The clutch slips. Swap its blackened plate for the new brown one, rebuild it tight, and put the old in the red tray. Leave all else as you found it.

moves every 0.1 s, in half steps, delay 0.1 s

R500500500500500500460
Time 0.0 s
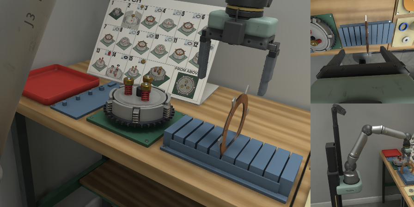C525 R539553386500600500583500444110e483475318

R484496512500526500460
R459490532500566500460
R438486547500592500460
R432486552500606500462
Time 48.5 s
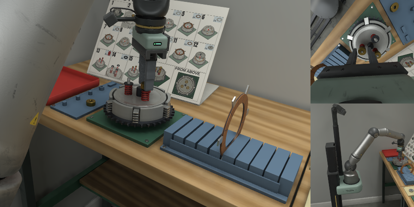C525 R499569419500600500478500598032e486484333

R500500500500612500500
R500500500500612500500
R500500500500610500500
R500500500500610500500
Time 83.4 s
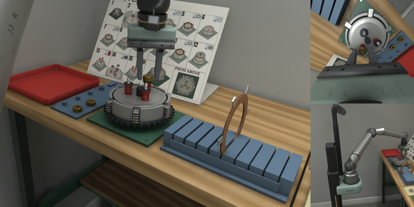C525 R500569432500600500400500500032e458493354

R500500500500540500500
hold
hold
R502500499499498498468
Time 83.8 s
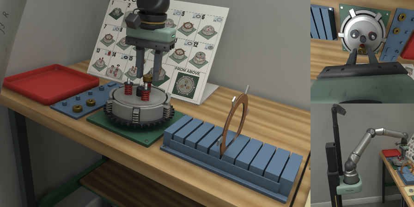C525 R500569432500600500408500539032e455494355

hold
R500500500500500500500
hold
R500500500500492500500
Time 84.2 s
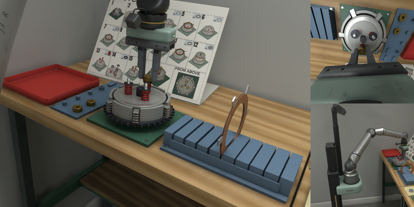C525 R500569432500600500408500538024e455494355

R500500500500452500500
R500500500500410500500
R500500500500392500500
R500500500500390500500
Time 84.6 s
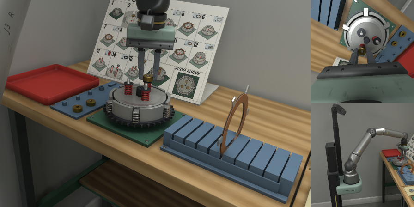C525 R500569432500600500400500492024e457493354

R500500500500390500500
R500500500500388500500
R500500500500388500500
R500500500500390500500
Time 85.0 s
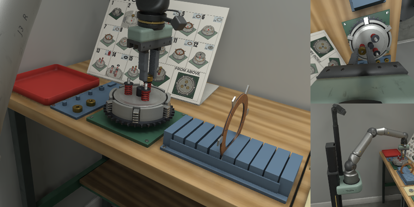C525 R500569432500600500441500419024e462491352

R500500500500390500500
R500500500498388501500
R500500500498388501500
R500500500500390500500
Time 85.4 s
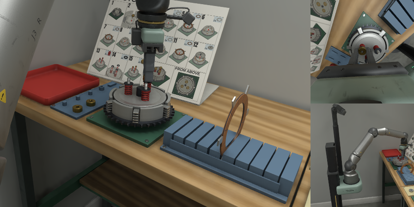C525 R500569432500600500523500403024e468490350

R500500500500388500500
R500500500498388501500
R500500500498390501500
R500500500500390500500
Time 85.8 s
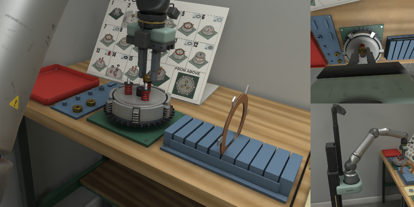C525 R500569432500600500589500454024e473490348

R500500500500388500500
R500500500500388500500
R500500500500390500500
R500500500500390500500
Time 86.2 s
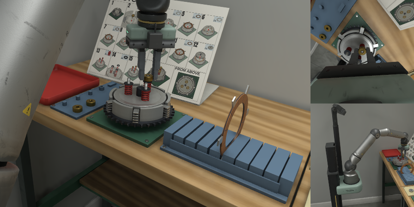C525 R500569432500600500593500537024e478490346

R500500500500388500500
R500500500500388500500
R500500500500388500500
R500500500500390500500
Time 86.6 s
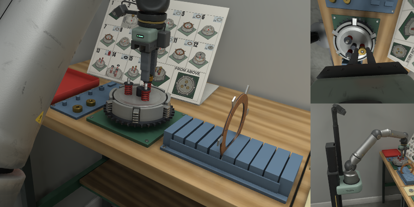C525 R500569432500600500532500595024e483491345

R500500500500390500500
R500500500500388500500
R500500500500388500500
R500500500500388500500
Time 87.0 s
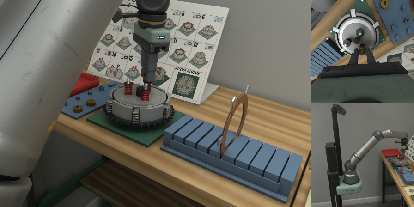C525 R500569432500600500449500586024e489492344

R500500500500390500500
R500500500500398500500
R500500500500436500500
hold
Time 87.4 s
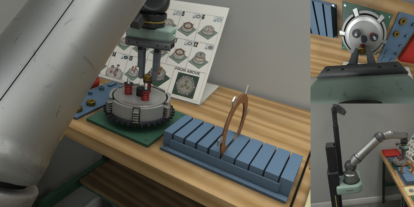C525 R500569432500600500403500525024e494494343

hold
R500500500500500500500
hold
R500500500500500500510
R500500500500500500508
hold
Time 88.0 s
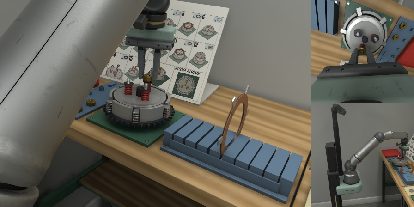C525 R500569432500600500402500521029e495495343

hold
R500500500500508500500
R500500500500548500500
R500500500500590500500
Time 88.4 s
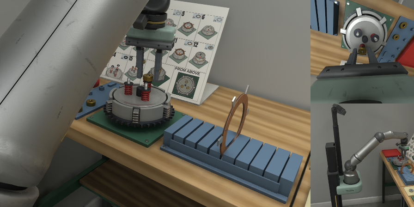C525 R500569432500600500403500524032e495495343

R498500501500608500500
R500500500500610500500
R500500500500610500500
R500500500500612500500
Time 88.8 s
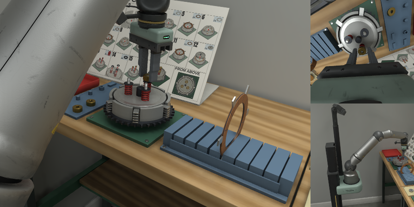C525 R500569432500600500446500584032e490493344

R500500500500612500500
R500500500500610500500
R500500500498610501500
R500500500498612501500
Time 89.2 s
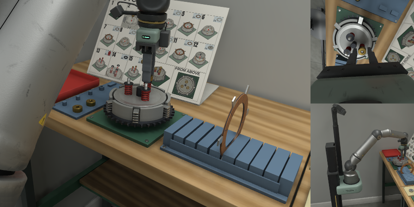C525 R500569432500600501529499596032e484491345

R502500499499612498500
R500500500499610498500
R500500500500610500500
R500500500500610500500
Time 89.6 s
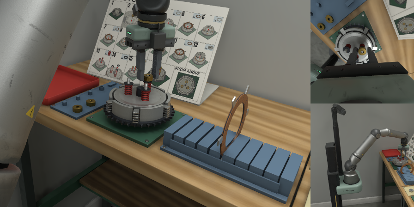C525 R500569432500600500592500540032e479490346

R500498500500612500500
R500500500500612500500
R500500500500610500500
R500500500500610500500
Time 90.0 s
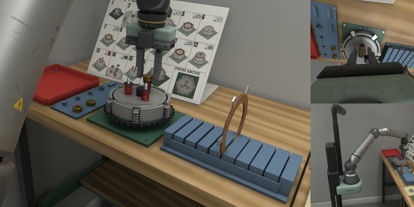C525 R500569432500600500590500456032e474490348

R500500500500612500500
R500502500500612500500
R500502500500610500500
R500500500500610500500
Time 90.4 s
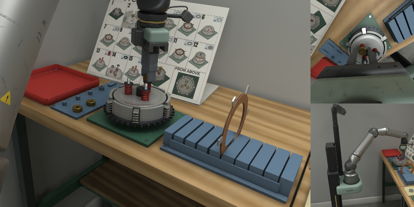C525 R500569432500600500525500403032e469490349

R500498500500610500500
R500500500500612500500
R500500500500612500500
R500500500500610500500
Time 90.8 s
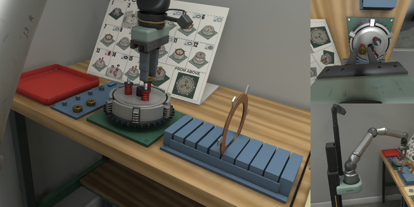C525 R500569432500600500443500418032e464491351

R500500500500610500500
R500502500500612500500
R500500500500612500500e471512514
R500500500500604500500
